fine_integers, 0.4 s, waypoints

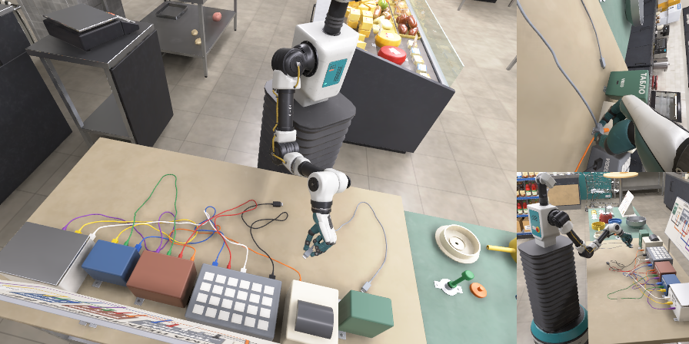R 554 -380 86, 8 -62 -78, 93 33 -17, 3, tips 15 35 124, 16 61 125, 7 46 62, -10 43 56, -22 41 51. Base. Camera 797 -763 910, -55 36 -75, 47 88 7
55363,-38018,8614,14449,21840,-6932,330,1479,3488,12407,1567,6086,12525,677,4550,6226,-1032,4290,5563,-2217,4143,5053,0,0,0

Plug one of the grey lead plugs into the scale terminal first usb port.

51369,-45178,9009,12074,22017,-5656,43,1742,5234,11761,1875,4282,11906,675,4560,6213,-1041,4301,5522,-2183,4144,5055,-3,-7,-1
